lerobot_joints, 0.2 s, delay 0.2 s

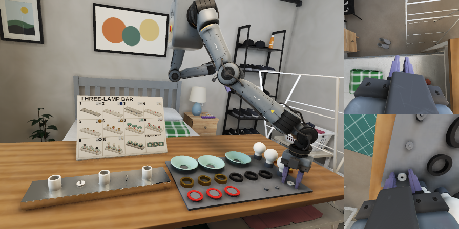R joints 17 26 32 36 -25 -62 124, 388 -599 21, 0 0 -100, -64 77 0, 37. L joints -14 10 1 124 -5 -82 4, 438 301 271, 48 13 -87, -4 -98 -17, 14. Torso joints 780. Base. Camera -189 -1232 446, 12 96 -26, 99 -10 8
{"right_j1.pos": 16.7, "right_j2.pos": 25.5, "right_j3.pos": 31.8, "right_j4.pos": 36.2, "right_j5.pos": -25.3, "right_j6.pos": -62.0, "right_j7.pos": 124.3, "right_grip.pos": 39, "left_j1.pos": -14.0, "left_j2.pos": 9.7, "left_j3.pos": 1.3, "left_j4.pos": 124.0, "left_j5.pos": -5.1, "left_j6.pos": -81.8, "left_j7.pos": 3.8, "left_grip.pos": 15, "t1.pos": 779.8, "forward.pos": 0.0, "left.pos": 0.0, "turn_left.pos": 0.0}

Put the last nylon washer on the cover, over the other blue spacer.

{"right_j1.pos": 16.5, "right_j2.pos": 25.4, "right_j3.pos": 31.9, "right_j4.pos": 36.5, "right_j5.pos": -25.4, "right_j6.pos": -62.2, "right_j7.pos": 124.4, "right_grip.pos": 22, "left_j1.pos": -14.0, "left_j2.pos": 9.7, "left_j3.pos": 1.3, "left_j4.pos": 124.0, "left_j5.pos": -5.1, "left_j6.pos": -81.8, "left_j7.pos": 3.8, "left_grip.pos": 15, "t1.pos": 779.8, "forward.pos": -0.2, "left.pos": 0.0, "turn_left.pos": 0.0}
